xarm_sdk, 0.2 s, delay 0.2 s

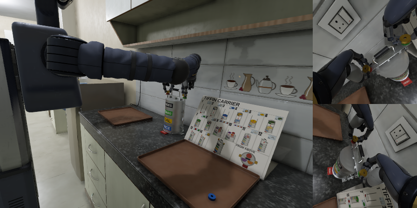R 704 -109 267, 0 0 -100, 64 77 0, 19, tips 15 29 124, 23 64 125, 6 63 125, -10 40 61, -21 40 55. L 705 47 268, 0 1 -100, -99 11 0, 19, tips 16 -30 124, 24 -63 125, 6 -65 125, -10 -40 62, -21 -40 56. Base. Camera -25 -743 426, 61 76 -23, 78 -62 4
right.set_servo_cartesian([703.7, -108.7, 267.4, -179.8, -0.2, 140.3])
right.set_gripper_position(169)
right.move_thumb(14.5, 29.5, 124.0)
right.move_index(23.4, 63.9, 125.1)
right.move_middle(5.7, 63.3, 124.8)
right.move_ring(-9.6, 40.0, 61.1)
right.move_little(-20.6, 39.6, 55.1)
left.set_servo_cartesian([705.1, 47.3, 267.6, 179.9, 0.6, -96.3])
left.set_gripper_position(168)
left.move_thumb(16.3, -29.9, 123.6)
left.move_index(24.4, -63.1, 125.2)
left.move_middle(5.9, -64.5, 124.7)
left.move_ring(-9.7, -40.3, 61.7)
left.move_little(-20.9, -39.6, 56.0)
base.move(0.0, 0.0, 0.0)

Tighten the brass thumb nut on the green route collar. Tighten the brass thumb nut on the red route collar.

right.set_servo_cartesian([702.6, -108.6, 267.0, -179.8, -0.1, 105.6])
right.set_gripper_position(33)
right.move_thumb(16.3, 46.6, 118.9)
right.move_index(22.1, 54.1, 122.2)
right.move_middle(5.7, 54.6, 121.7)
right.move_ring(-9.5, 40.5, 57.9)
right.move_little(-20.6, 39.7, 52.5)
left.set_servo_cartesian([705.8, 48.1, 268.2, 179.9, 0.2, -132.0])
left.set_gripper_position(36)
left.move_thumb(15.9, -46.1, 118.6)
left.move_index(22.8, -54.0, 122.1)
left.move_middle(5.7, -56.0, 121.7)
left.move_ring(-9.6, -40.8, 57.5)
left.move_little(-20.7, -40.3, 52.6)
